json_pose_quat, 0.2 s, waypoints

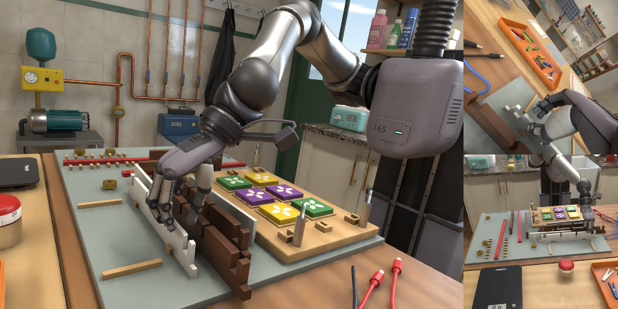R 639 44 71, 0 0 -100, 100 -1 0, 17, tips 13 25 105, 20 54 106, 5 54 105, -9 34 56. Base. Camera 802 381 261, -55 -80 -25, -84 54 12
{"arm": {"position": [0.639, 0.044, 0.071], "rotation": [0.002, 0.709, 0.705, -0.001], "gripper": 0.017, "thumb": [0.013, 0.025, 0.105], "index": [0.020, 0.054, 0.106], "middle": [0.005, 0.054, 0.105], "ring": [-0.009, 0.034, 0.056]}, "base": [0.000, 0.000, 0.000]}

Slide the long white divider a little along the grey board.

{"arm": {"position": [0.637, 0.044, 0.060], "rotation": [0.000, 0.706, 0.708, -0.005], "thumb": [0.013, 0.024, 0.105], "index": [0.019, 0.054, 0.105], "middle": [0.005, 0.054, 0.106]}}
